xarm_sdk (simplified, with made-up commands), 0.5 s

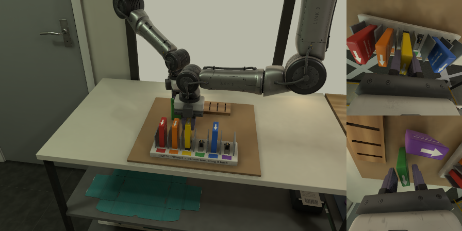R 32 -180 102, 0 0 -100, 71 70 0, 37. L 181 -31 124, 0 0 -100, -42 91 0, 19. Base. Camera 888 405 692, -69 -49 -54, -57 82 -1
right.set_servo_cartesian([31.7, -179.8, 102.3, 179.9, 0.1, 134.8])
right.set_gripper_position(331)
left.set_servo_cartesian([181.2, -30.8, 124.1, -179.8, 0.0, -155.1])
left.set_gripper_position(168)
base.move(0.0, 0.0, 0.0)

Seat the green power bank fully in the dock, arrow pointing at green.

right.set_servo_cartesian([31.1, -179.7, 93.6, 179.9, 0.1, 134.8])
right.set_gripper_position(15)
left.set_servo_cartesian([180.3, -30.6, 106.3, -179.8, 0.0, -155.1])
left.set_gripper_position(0)
